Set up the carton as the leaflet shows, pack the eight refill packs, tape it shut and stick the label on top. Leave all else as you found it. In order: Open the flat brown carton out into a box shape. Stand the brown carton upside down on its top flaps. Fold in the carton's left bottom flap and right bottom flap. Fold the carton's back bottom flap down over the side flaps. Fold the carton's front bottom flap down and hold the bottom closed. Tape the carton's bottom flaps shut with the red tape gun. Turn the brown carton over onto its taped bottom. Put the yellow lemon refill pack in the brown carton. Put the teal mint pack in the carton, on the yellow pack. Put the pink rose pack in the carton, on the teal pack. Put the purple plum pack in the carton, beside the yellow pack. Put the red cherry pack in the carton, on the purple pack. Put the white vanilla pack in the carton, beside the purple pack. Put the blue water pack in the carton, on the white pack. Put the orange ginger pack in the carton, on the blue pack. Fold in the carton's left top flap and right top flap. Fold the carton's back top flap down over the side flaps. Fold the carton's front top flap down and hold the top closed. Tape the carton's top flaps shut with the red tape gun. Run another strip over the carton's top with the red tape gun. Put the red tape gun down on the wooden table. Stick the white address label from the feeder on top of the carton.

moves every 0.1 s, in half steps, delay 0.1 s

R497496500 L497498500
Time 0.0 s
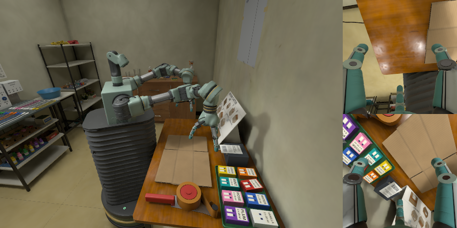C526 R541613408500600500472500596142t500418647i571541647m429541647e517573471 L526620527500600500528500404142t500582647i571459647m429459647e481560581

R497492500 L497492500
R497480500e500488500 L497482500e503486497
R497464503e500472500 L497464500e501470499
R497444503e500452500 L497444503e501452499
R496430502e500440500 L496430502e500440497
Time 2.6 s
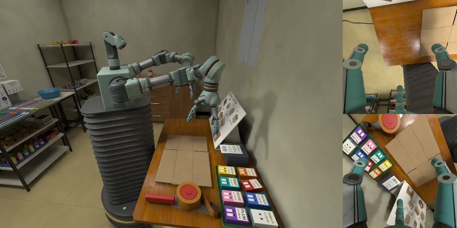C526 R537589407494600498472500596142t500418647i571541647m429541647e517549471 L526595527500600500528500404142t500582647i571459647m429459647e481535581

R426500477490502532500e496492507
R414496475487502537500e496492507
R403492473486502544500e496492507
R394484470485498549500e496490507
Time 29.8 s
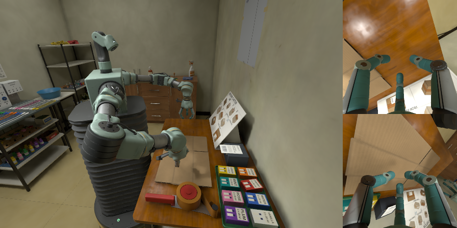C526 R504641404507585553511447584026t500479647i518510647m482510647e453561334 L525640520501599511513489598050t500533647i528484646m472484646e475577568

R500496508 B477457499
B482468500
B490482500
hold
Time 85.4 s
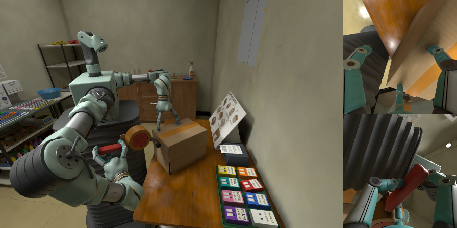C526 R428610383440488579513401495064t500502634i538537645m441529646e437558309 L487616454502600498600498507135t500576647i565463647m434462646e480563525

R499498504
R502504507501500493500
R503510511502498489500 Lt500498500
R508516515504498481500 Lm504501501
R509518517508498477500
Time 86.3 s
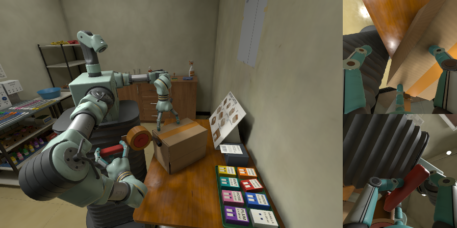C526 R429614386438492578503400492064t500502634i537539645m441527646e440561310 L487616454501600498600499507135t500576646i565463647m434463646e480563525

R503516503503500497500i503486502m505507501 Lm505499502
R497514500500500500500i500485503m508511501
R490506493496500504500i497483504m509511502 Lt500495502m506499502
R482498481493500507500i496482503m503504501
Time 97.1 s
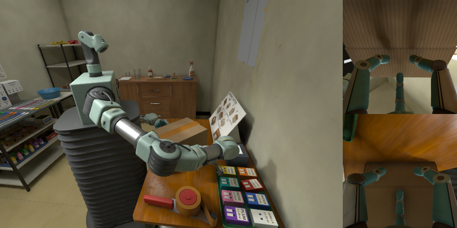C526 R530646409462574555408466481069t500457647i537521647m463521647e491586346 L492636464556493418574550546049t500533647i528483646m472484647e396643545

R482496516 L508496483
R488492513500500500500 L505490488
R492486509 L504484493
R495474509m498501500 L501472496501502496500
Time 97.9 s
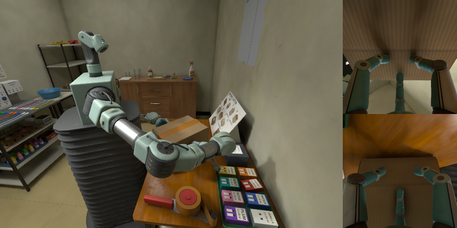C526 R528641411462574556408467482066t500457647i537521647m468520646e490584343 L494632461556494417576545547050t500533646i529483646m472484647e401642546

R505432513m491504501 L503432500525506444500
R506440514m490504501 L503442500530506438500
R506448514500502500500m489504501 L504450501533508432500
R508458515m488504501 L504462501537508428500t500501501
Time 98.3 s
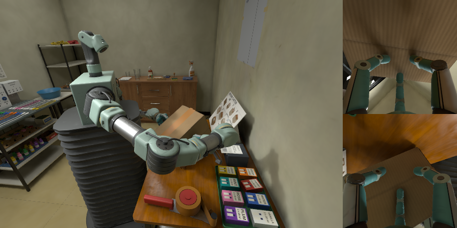C526 R529632412462574556408467482066t500457647i537521647m467520646e491580343 L494622462552490415585517551049t500533646i528483646m472484647e405640549

R508468515m487505501 L506474503540510425500t500501501
R508480515 L506488503541510423500
R506492514m486506501 L504500504542512422500
R505502513m486507501 L504512504545512419500
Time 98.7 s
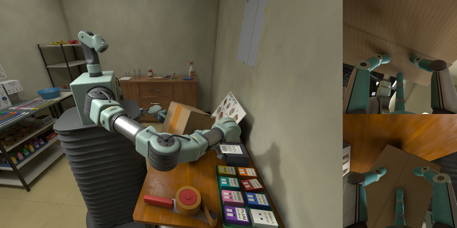C526 R531626413463574556407467483067t500457647i537521647m466519646e493578344 L495618463544490411583467545049t500532646i528483646m472484647e410638550

R503508511m485508501 L503518503548514419500t500502501
R503512511m486509501 L506520503549514417500
R500514511 L506520503552514417500t500503501
R500512511m487509501 L506520503554514419500i501501501
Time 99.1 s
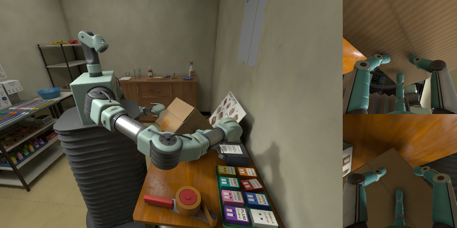C526 R533628414463574556407467483068t500457647i537521647m463519646e493579346 L496621464536495407565430529048t500531646i528483646m472484647e413637551

R500508511m487509501 L507516504555516420500t500504501
R500506511m487510501 L507514504557516421500
R499506513 L509512505558516423500
R499510513 L509514505559516424500i504501501
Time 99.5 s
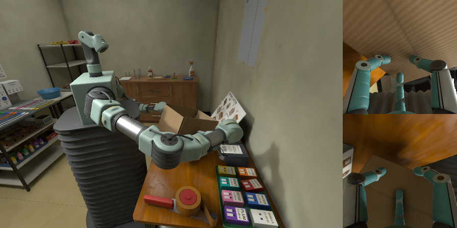C526 R534629415463574557407467483070t500457647i537521647m462520646e494580347 L497624465530508405530405501048t500532646i526483646m472484647e419632555

R499514513m488509501 L510518504560516427500
R498522511 L510524504561516431500t500504501i505502501
R495530509m489509501 L507530501560514435500i506502501
R489538506 L500536497558512437500
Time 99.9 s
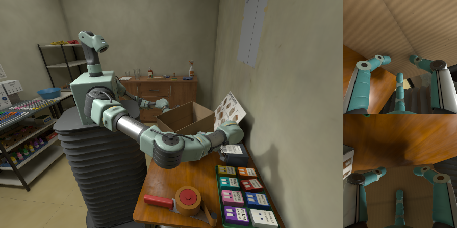C526 R535632415463574557407467483070t500457647i537521647m462522647e495581348 L498628466529527408490405469048t500532646i526483646m472484647e424625560

R482546502 L493542493556510440500i507502502e513484507
R476552497m488507501 L487548488555508444500e504498498
R473556494 L484554485550506449500i507501502
R473558494497500500500 L482556484545504454500i508501502
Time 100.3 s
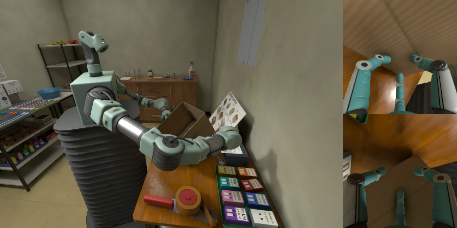C526 R534640414463574556407467483070t500457647i537521647m463523647e493584348 L498636466537545419457431442048t500533647i526484646m472484647e426622563

R474562495m488506500 L484558485540502460500
R479558499m490506500 L488552486529502472500
R483548503 L492542488521502481500i507501501
R489532506 L497530492t500502501
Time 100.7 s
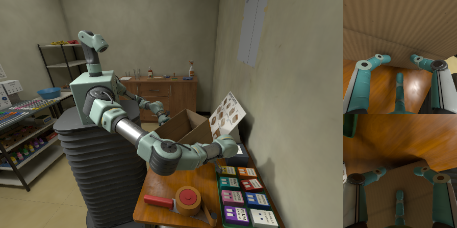C526 R531648412463574556407466483070t500457647i537521647m462522647e492588347 L496645465545552427446452432050t500534647i528484647m472484647e424624561

R490522507m489506501 L497522494505500494500i507501501
R492512509
Lt500502501i507501501
R493500507
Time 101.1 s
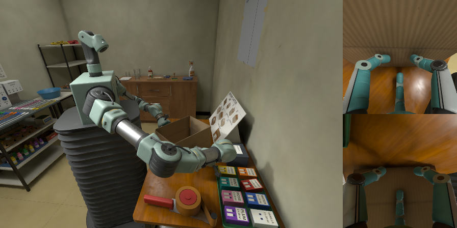C526 R530652412463574556407466483070t500457647i537521647m463522646e492590348 L495649465547553430443457430050t500534647i528484647m472484647e422626560

Lt500502501
Li507501500
hold
R499496501t500495500i504502500m484509501 L497498500t500511500i514496500m493496500
R508492494m483510501 L492496509t500522500i523491499m485492500
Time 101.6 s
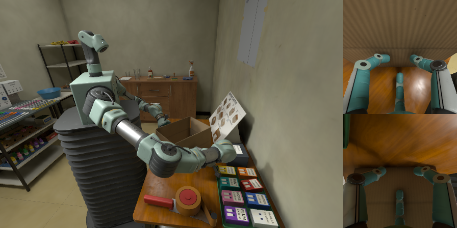C526 R530653412463574556407466483069t500457647i537521647m463521646e492590348 L495649465548553430443457430050t500533647i530484646m472484647e422626560

R525486482500494494500m482510500 L485492519t500533498i533484498m479488500
R543480477501486484500t500499500i502501500 L478486529t500539496i539479495m477486500
R559476475499472469500 L472478536t500542492i540478491m476486500
R564476478498458455500m504498500 L469472542t500517499i517488497
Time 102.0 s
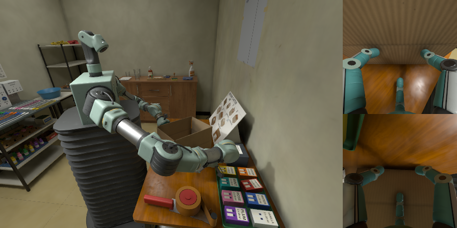C526 R534652410463575555407468481086t500452647i540523647m449529647e493589349 L494649467548553430443457430108t500565646i559470645m452473647e420625562

R564476483496442442500m511494500 L470466541t500501502i497499502m490494499
R562476486495432435500m512493500 L474466536t500491505i487504506
R559478489492424432500 L480470528t500492503i489504505
R556478492489420432500 L485478519
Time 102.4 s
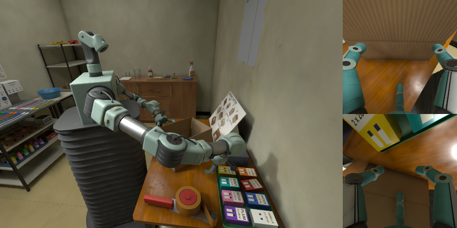C526 R544649406471584546410493456082t500453647i541524647m455526647e497584353 L490645473548553430443458429142t500580645i571460644m435463647e416621568

R556480492486416435500 L490486510
R556478492482414440500 Li499501500
R555480491478412444500
R555478491474410449500
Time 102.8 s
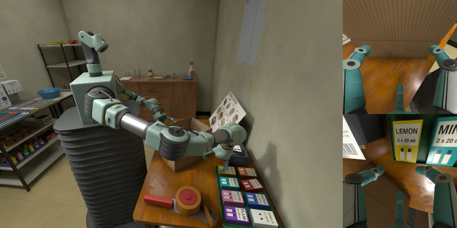C526 R554646404487594530441517421079t500453647i541524647m458524647e500578355 L488642476548553430443458429135t500575647i566462647m435462647e415619570

R555480491470410453500
R556480492466410457500
R555484491465414462500
R553488492466420469500
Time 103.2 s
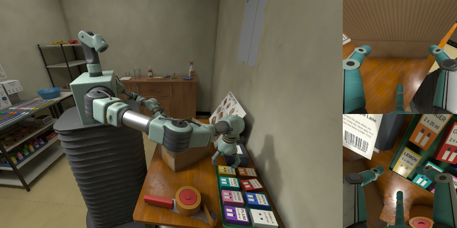C526 R564644402502599512490513401079t500453647i541524647m458524647e502573359 L488642476548553430443458429135t500575647i566462647m435462647e415619570

R548502493471434476500
R539520493477454484500
R527536495487472491500
R513546495
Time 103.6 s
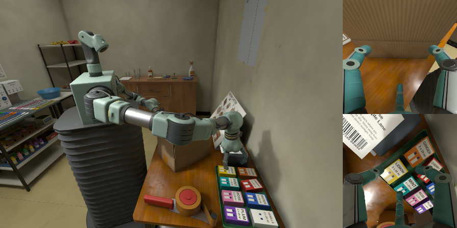C526 R572644401515599499529495404079t500453647i541524647m458524647e505571364 L488642476548553430443458429135t500575647i566462647m435462647e415619570

R504540498
hold
hold
R496500502
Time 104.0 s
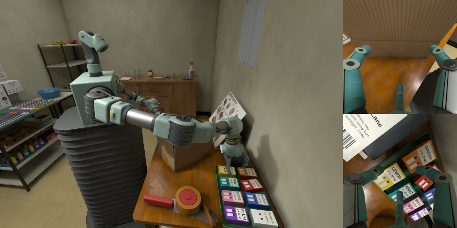C526 R574651400517599497534492406079t500453647i541524647m458524647e506575366 L488642476548553430443458429135t500575647i566462647m435462647e415619570

hold
hold
R497506500i499500500
R497516500499498499500t500505499i494497499m506497499
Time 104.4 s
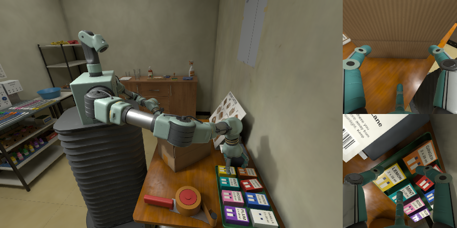C526 R574651400517599497534492406079t500453647i541524647m458524647e506575366 L488642476548553430443458430135t500575647i566462647m435462647e415619570

R497526503499496499500t500501500i499499500m502499500
R497532503t500506499i493496499m507496499
R497532503t500499500i502501500m499501500
R497526500
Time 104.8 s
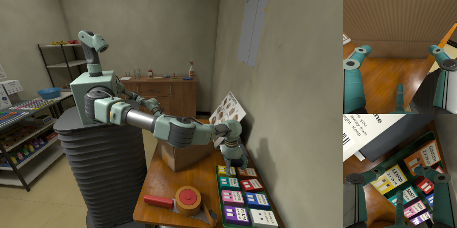C526 R574655400517598497535491407072t500455646i538522646m462522646e505577367 L488642476548553430443458429135t500575647i566462647m435462647e415619570

R497518500
hold
Ri502501501m498501500
hold
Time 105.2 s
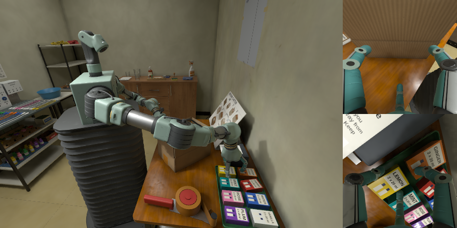C526 R574658401518598497536491407074t500455646i539523646m461522646e505579368 L488642476548553430443458430135t500575647i566462647m435462647e415619570

Ri502501501
hold
Rt500510500m511493500
hold
hold
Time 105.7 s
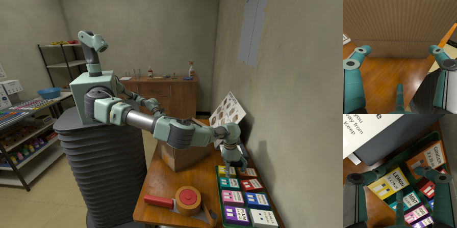C526 R575658401519598497536491407068t500459646i538523646m465520646e505579368 L488642476548553430443458430135t500575647i566462647m435462647e415619570

Rt500505500m504497500
Rt500508500
Rt500510500i503501502
Rt500511499
Rt500511497i504501501m503495499
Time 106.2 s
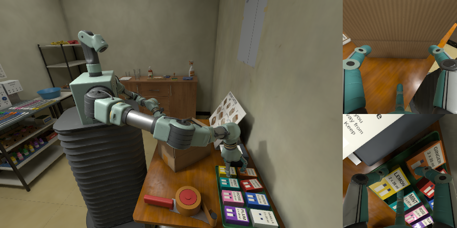C526 R574658401519598497536491407064t500464648i538523646m467521647e505579368 L488642476548553430443458430135t500575647i566462647m435462647e415619570

Rt500508496m504493499
hold
hold
hold
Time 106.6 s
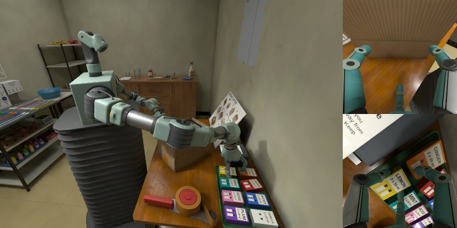C526 R574658401519598497536491407063t500467646i538523646m466523647e505579368 L488642476548553430443458430135t500575647i566462647m435462647e415619570

hold
R497492497
R496476499
R493444502
R488410508501502501500t500494502
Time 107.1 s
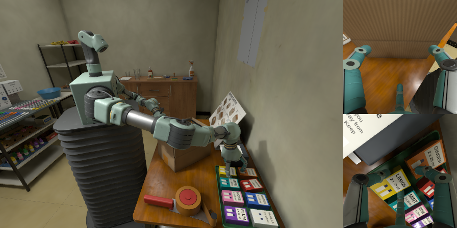C526 R574658401518598497536491407065t500467646i541523647m465523648e505579368 L488642476548553430443457430135t500575647i566462647m435462647e415619570

R472374515503508503500t500491503
R460350526504516504500t500490502
R446334535506528505500t500496501
R435334543506540508500t500504498
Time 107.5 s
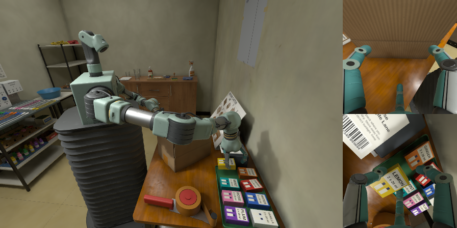C526 R572642402517599498533492406068t500458648i542524647m468518647e505569363 L488642476548553430443458430135t500575647i566462647m435462647e415619570

R417348557507548510500t500512496
R399370567508552512500
R377396582508554512500t500507499
R360418592508556512500t500507500
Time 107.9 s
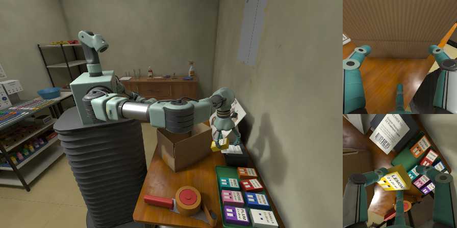C526 R560618410513599498511497401067t500462646i542524647m468519647e504556360 L488642476548553430443458429135t500575647i566462647m435462647e415619570

R348440593506556511500t500508501e506488517
R338458590505556513500t500510500
R330478580503554511500t500510499
R330492571503550511500t500508498
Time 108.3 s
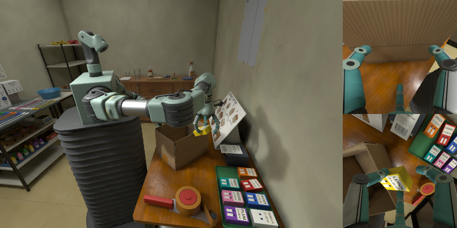C526 R538607425507600499481500402066t500465648i542524647m466521648e504552361 L488642476548553430443458430135t500575647i566462647m435462647e415619570

R344504557502540510500
R370510543502530510500
R415506527
R454502514
